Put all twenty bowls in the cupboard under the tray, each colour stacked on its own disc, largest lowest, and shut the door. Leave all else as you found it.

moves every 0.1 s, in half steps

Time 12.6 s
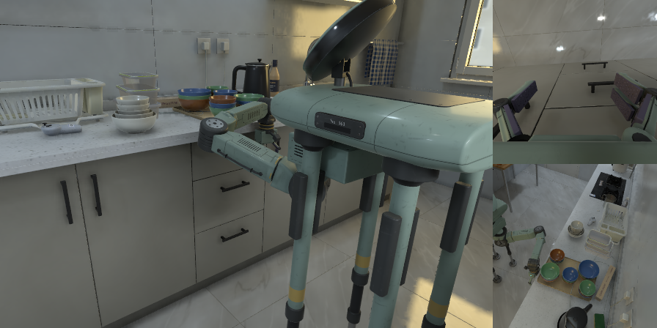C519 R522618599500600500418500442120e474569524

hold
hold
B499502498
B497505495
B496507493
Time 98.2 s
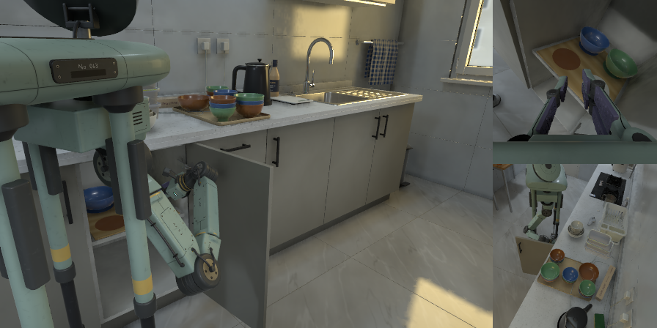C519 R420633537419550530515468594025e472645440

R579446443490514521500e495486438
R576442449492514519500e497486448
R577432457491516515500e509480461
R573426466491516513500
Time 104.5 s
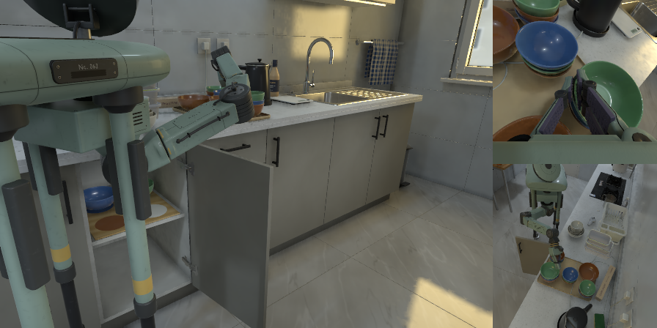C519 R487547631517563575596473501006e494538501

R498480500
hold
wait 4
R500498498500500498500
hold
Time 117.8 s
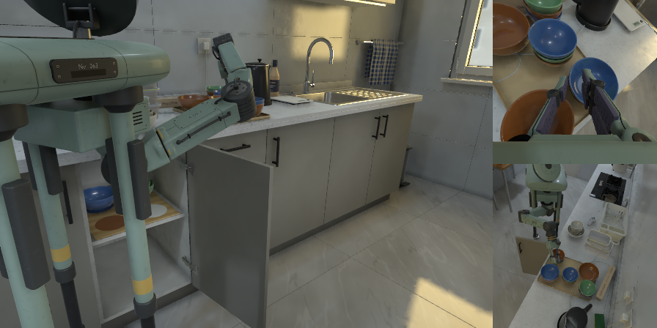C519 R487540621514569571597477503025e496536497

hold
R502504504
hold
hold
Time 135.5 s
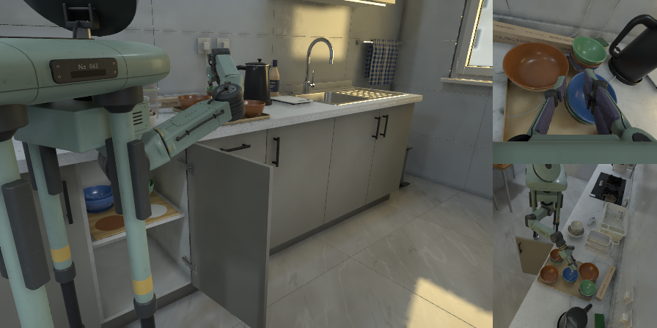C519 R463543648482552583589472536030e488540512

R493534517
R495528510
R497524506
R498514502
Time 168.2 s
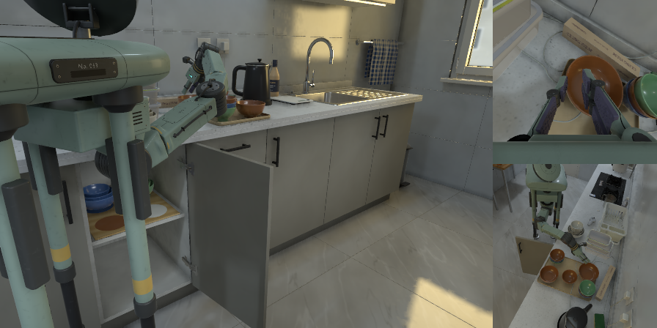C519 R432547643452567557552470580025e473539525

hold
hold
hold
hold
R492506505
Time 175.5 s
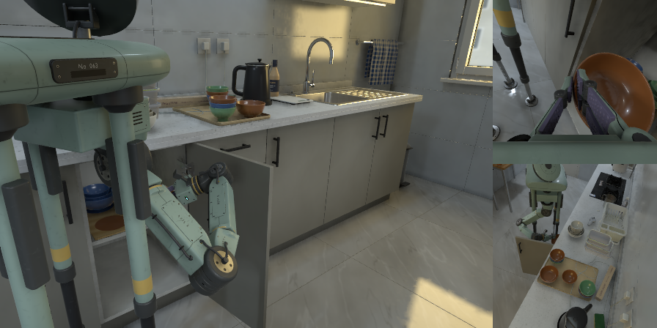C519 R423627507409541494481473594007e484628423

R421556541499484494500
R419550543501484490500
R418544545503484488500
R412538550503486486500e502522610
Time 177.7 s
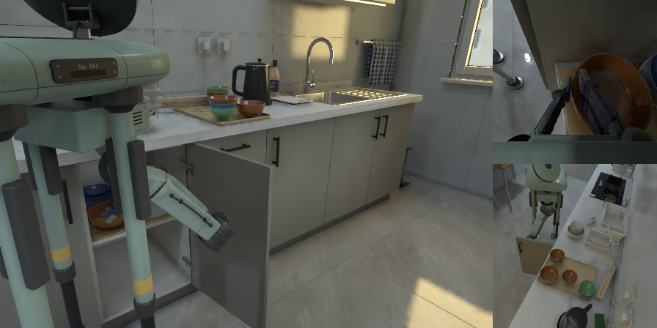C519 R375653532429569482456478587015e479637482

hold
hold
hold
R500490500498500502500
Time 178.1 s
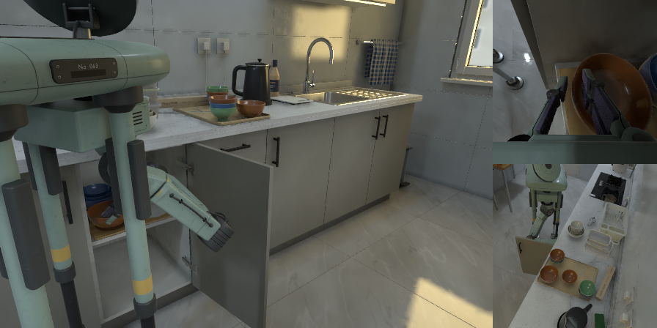C519 R375653532429568482456478587025e480637481

R500474500497498506500
R506458497495496512500e496504496
R513446491493496517500e499506488
R529442483490498519500e508504471
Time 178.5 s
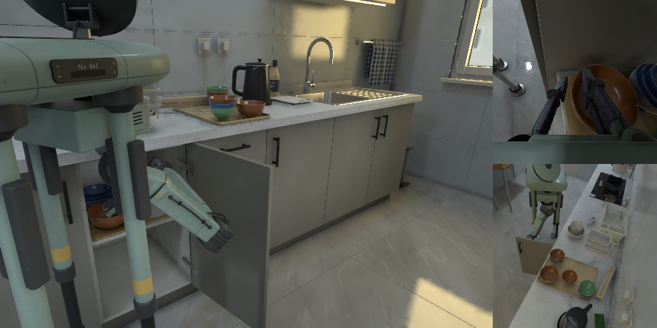C519 R377643530424560478457477587025e479637480

R550444472488498521500e514502451
R567444464487500517500e521498438
R579440459487502511500e527490435
R581436459490504505500
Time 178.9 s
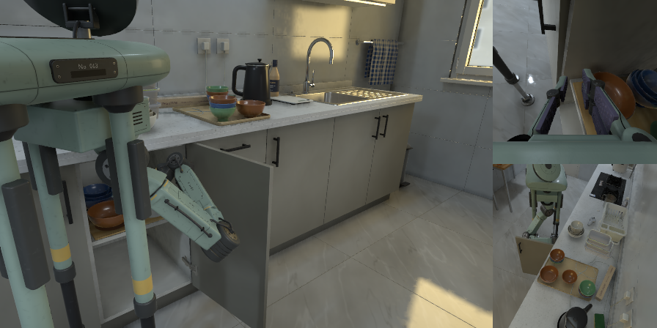C519 R392630522417550475461480590025e484636468

R579434463494506497500
R579428467493508493500
R576422475495508492500
R573420486497508494500
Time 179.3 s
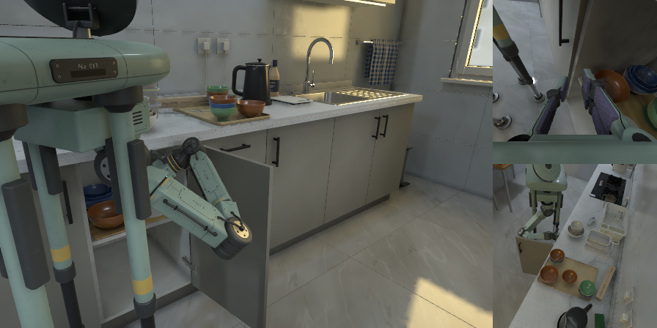C519 R408614516418553479466484593025e493628459

R574416494498508496500
R570414500498508498500
R567414506498510498500
R567410514498512498500
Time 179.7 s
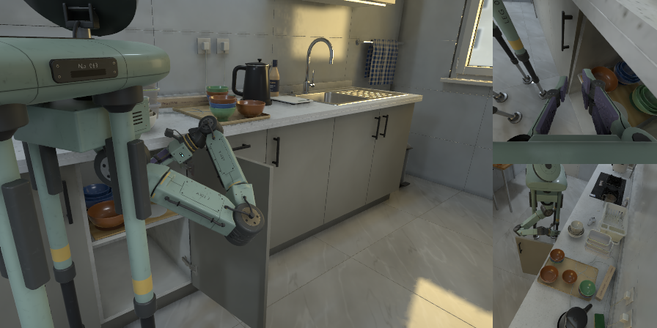C519 R424596517418555485473486595025e501615457

R564412521500514498500
R561414529502516498500
R560416539502518500500
R560420549504522500497
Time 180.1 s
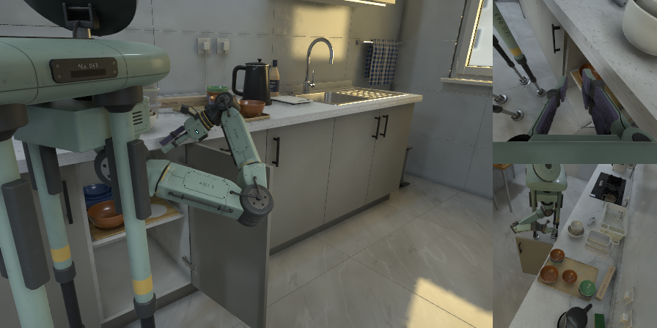C519 R437577524418556496485485598025e508601459

R563426559504524498500e521432508
R564432567504526498500e517432513
R562438571504526498500e513436515
R565442577504528498500
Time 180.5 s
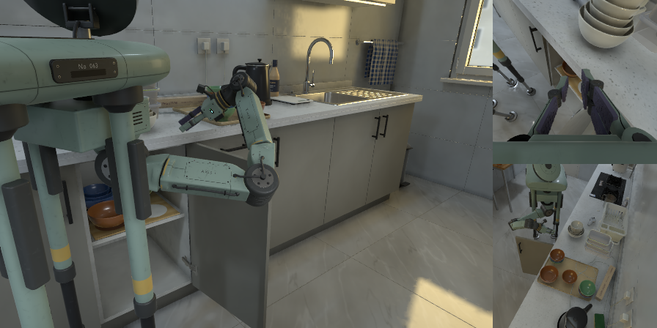C519 R451563538420558512502482598022e511587461

R565446579502528496500
R567450580502528496500
R567456582502526496500
R568458584504526498500
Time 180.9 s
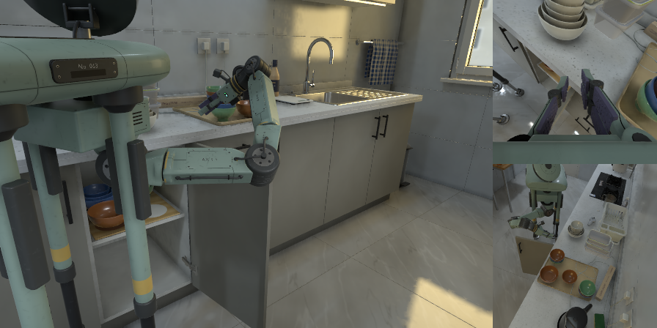C519 R463553553424560526518481596022e512575468

R566462585504528498500
R566466589502528496500
R566470593502528496500
R566476595502528496500
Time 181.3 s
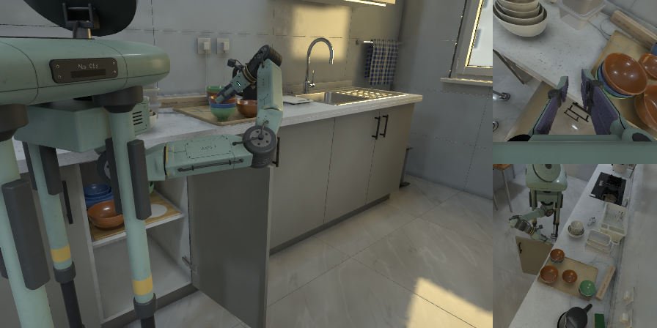C519 R479545574433561542538479590022e511564476

R566482595502528496500
R563488597502528496500
R561494599500528496500
R557500601500526496500
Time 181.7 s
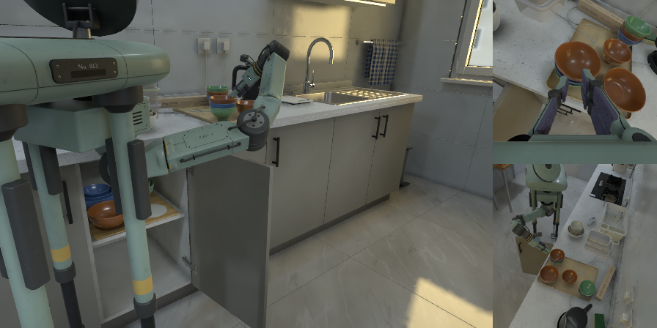C519 R492542594443563553553479582022e506555488

R553508598502524496500
R546514588502522496500
R534516573500518496500
R525512552500514498500
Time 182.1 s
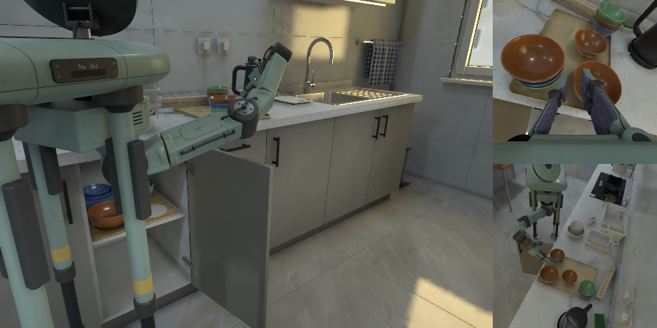C519 R501545611451563560563478575022e499550501

R515510535502510498500
R510508519
hold
R502500502
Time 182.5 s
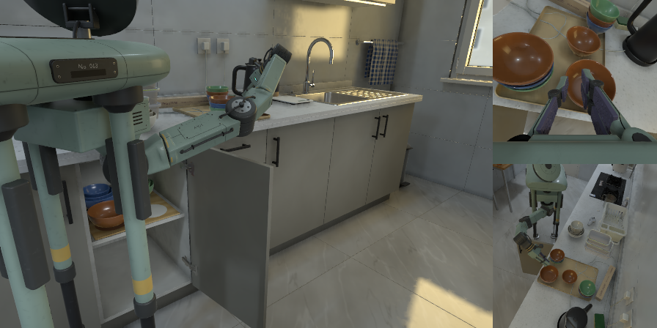C519 R502546614453563562565477572022e497549504

hold
hold
hold
R492510505500498500500
R483522510500494500500
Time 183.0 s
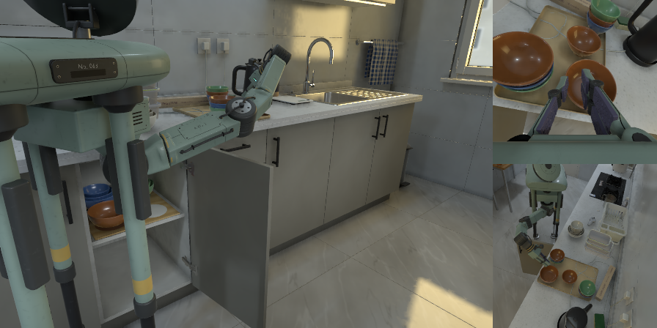C519 R501547615453563561564477573022e497550504

R477532512500492500500
R477534512500492500500
R479534512500492500500
R483530512500494500500
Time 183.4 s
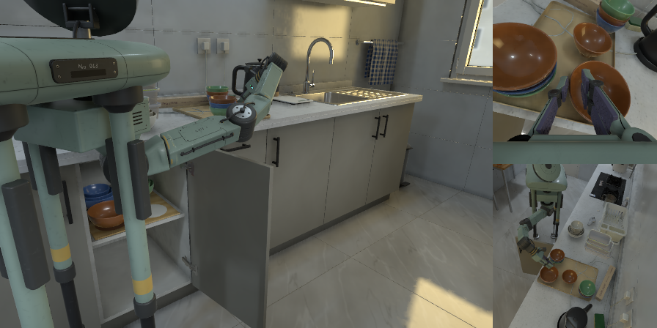C519 R497554618449563558560477577022e497554506

R485526509500494500500
R489522507
R494514505500498500500
hold
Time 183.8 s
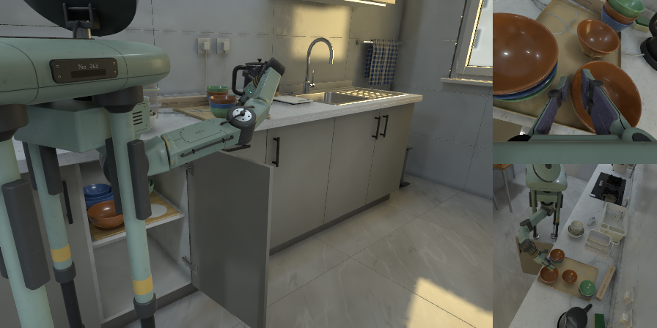C519 R495558619448563557558477578022e497557507

hold
R500500500500500500478
hold
hold
hold
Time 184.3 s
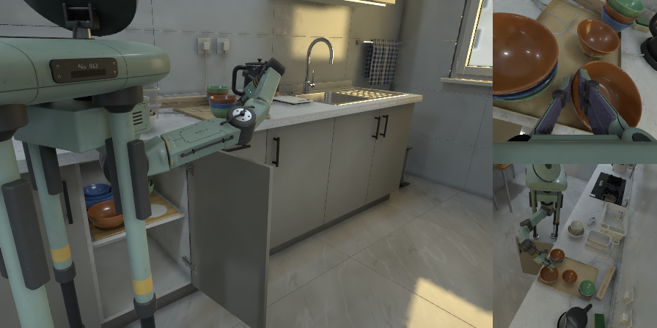C519 R495558619448563557558477578008e497557507

hold
hold
hold
hold
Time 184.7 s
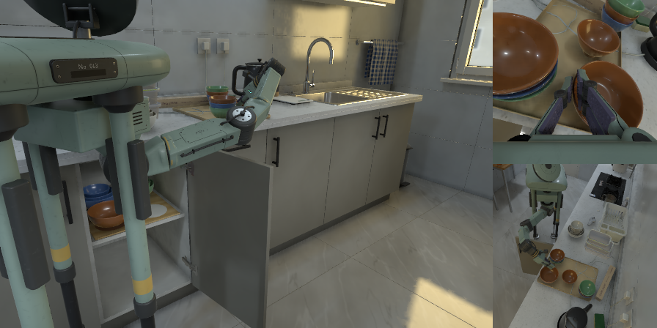C519 R495558619448563557558477578007e497557507

R500498500
R500494500
R500490500
R498478500
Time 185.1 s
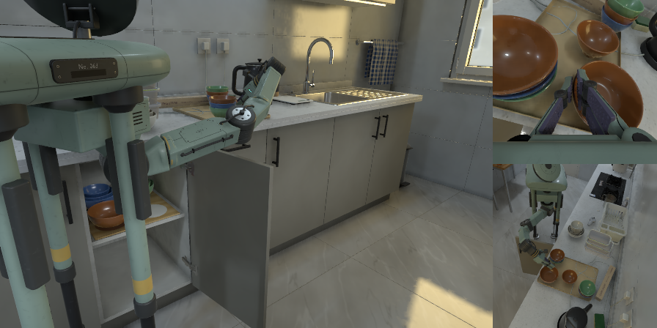C519 R495557619448564557558478578007e496556508

R498472500
R500478500
hold
hold
hold
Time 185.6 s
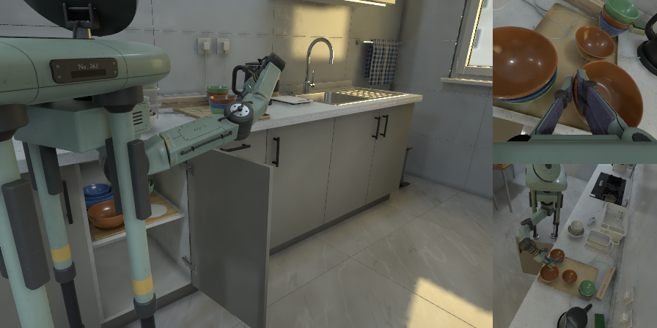C519 R494554619448563557558478578007e495553509

R502480498
R503460494502498500500
R505440490
R505434484502496502500
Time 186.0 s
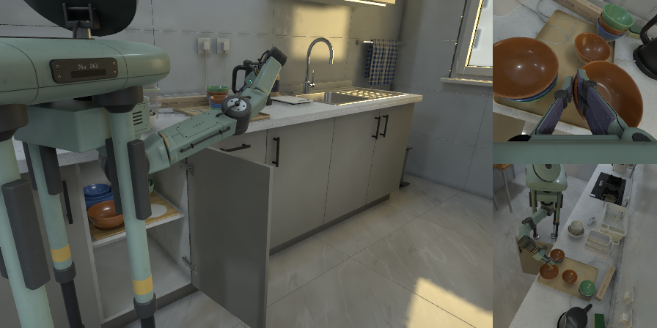C519 R495546618447563557557477579007e492548510

R499438470502494504500
R492446455500492502500
R482452435500488502500
R475454416500484502500
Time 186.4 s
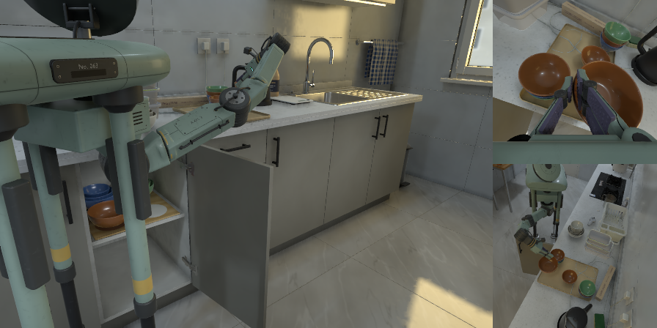C519 R493534608442562553553479582007e493543506

R470462404500482500500
R467468400498480500500
R465476399498480502500
R465482397498478500500
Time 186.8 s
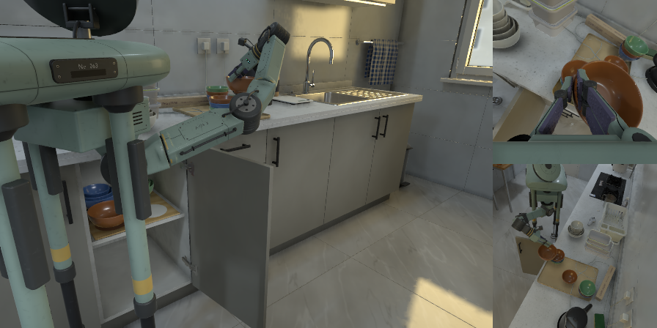C519 R486527587436562545542480588007e502546493

R465490395498478500500
R463500395498478500500e527524441
R463514399500478500500e527534439
R465526401500478500500
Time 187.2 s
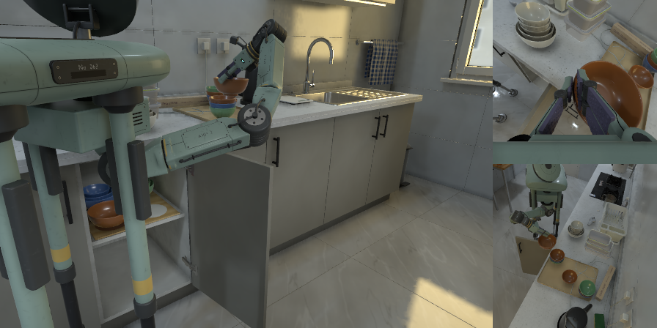C519 R478528565430563534528480594007e508551480

R465536403500478498500
R466546405500478498500e517552444
R466556409500480498500e516542424
R468562412500482500500e512544427
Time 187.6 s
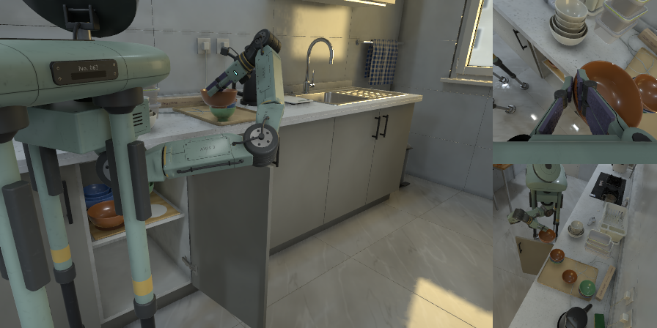C519 R472536547427564524515480597007e512562466

R469566416500482500500e507558439
R471572422500482500500
R472574426500484500500
R472576428500486500500e493576444
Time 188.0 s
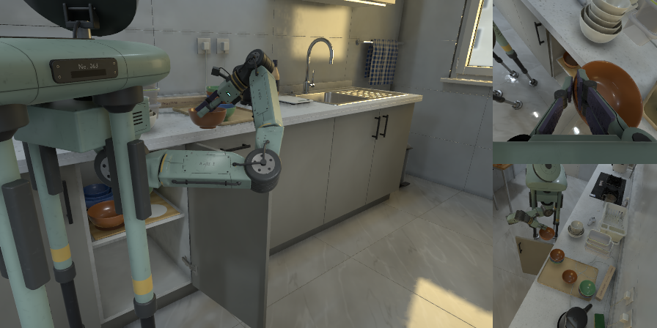C519 R464553527425564514502480598007e513576453

R472578432502488502500e486582449
R472582436502488504500e480572435
R471584442503490506500e475560424
R469588446503494508500e466580431
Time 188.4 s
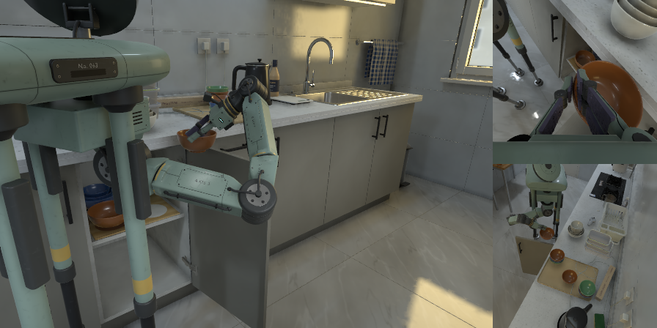C519 R459568515423563509495479598007e509591439

R466592455503496512500e453602446
R463594463503496516500e445594443
R458592474505498516500e439584443
R454592480506498518500e432584452
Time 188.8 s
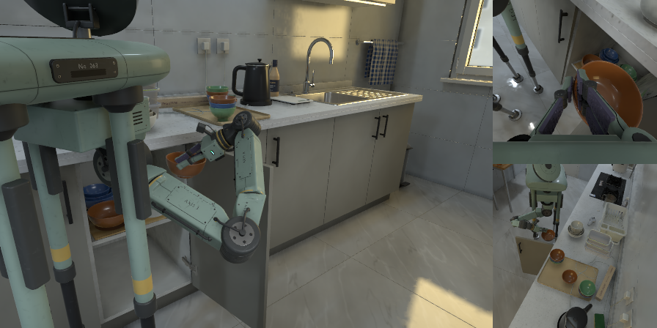C519 R451588506417554508495477597007e497612427

R447592491504496520500e436570457
R442588499504494518500e439562471
R434578508501494516500e443564495
R427572518499492514500e451562514
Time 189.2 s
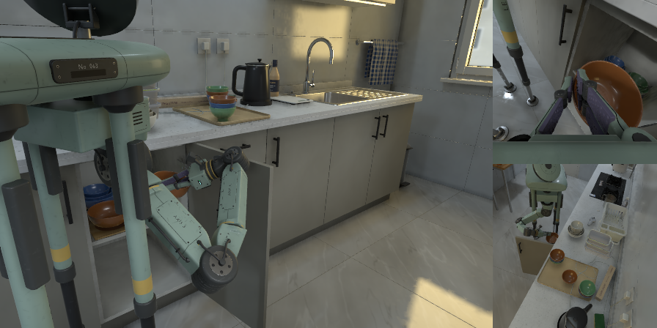C519 R437610504408540506495474596007e483628421

R422562529499488510500e471548535
R417550537497484506500
R413540542496484504500
R412534546496486500500
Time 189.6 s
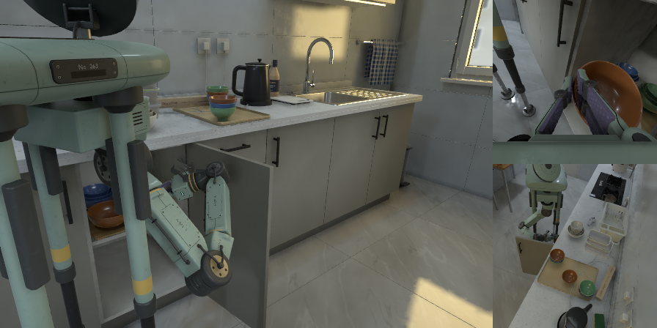C519 R418622512406534494486477596007e480636432

R408528548496488496500e503522586
R406522548497490492500e498520593
R404518547499492490500e498514597
R405518544501496486500e498508597
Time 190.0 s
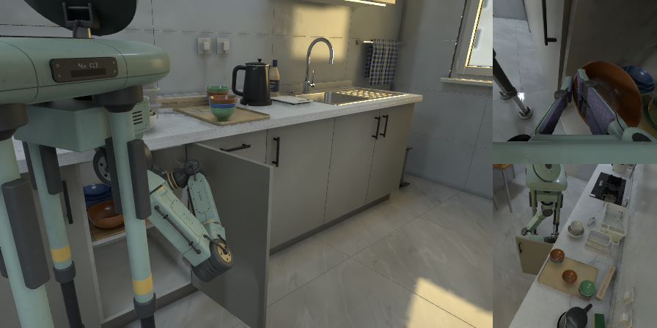C519 R398628522409538485476481595007e480640452

R403522545504498482500e495504599
R409528542506500481500e488500595
R421538537504502480500e487498581
R434548530502502478500
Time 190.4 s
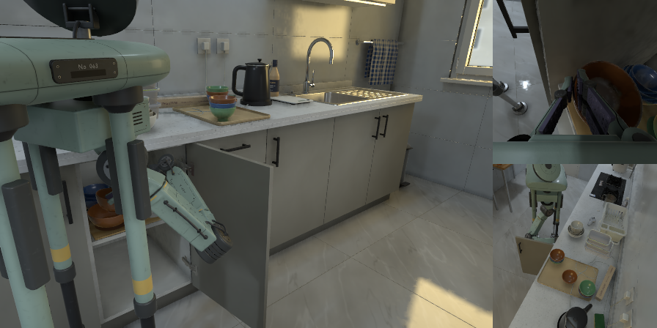C519 R378635530416552483471483594007e478640473

R454548522502502478500
R471544519502502478500
R485538513501502484500
R495530506501500492500
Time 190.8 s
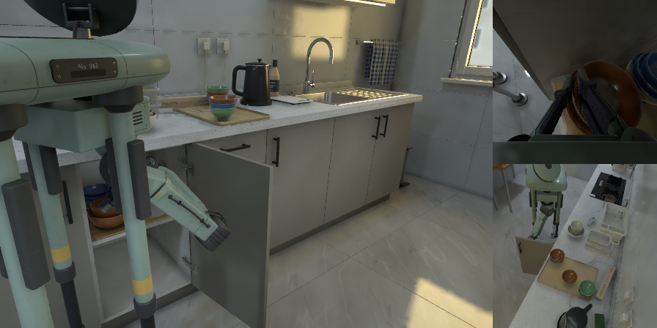C519 R371644534424563484469487594007e477638484

R500514502
R502504502
hold
hold
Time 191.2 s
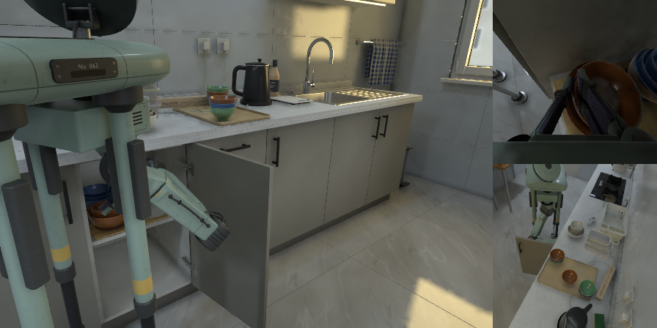C519 R371647534425565484469488594007e477638484

R500498500500500500518
hold
hold
hold
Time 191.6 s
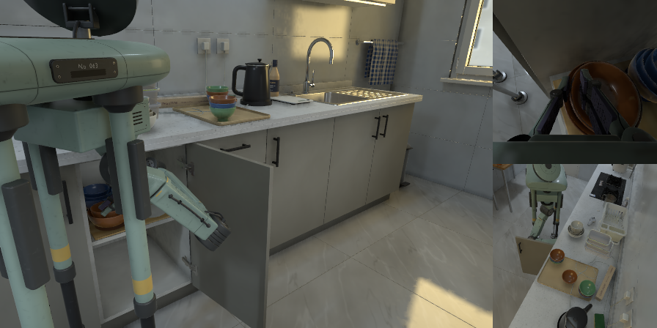C519 R371647534426565484469488594022e477638484

hold
hold
R500498500
R500484500498500504500
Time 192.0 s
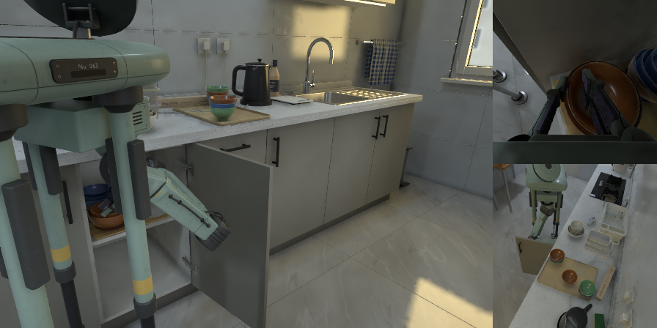C519 R371647534425565484469488594025e477638484

R502470500497500510500e494506495
R506464495497498516500e492512483
R511464491496496520500
R524474480496494524500
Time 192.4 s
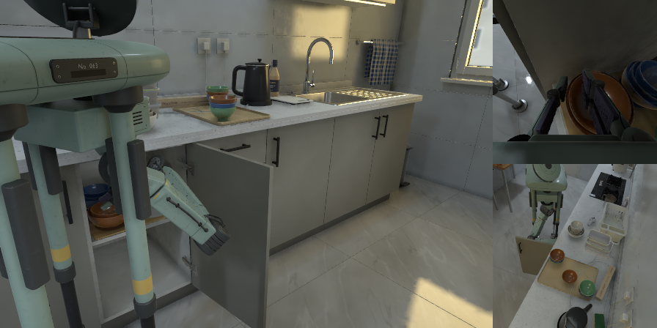C519 R373639532418554481469486594025e476640481

R540482470498492524500
R559478461498488518500
R572470452497484510500e524490454
R580458449498486500500e533480463
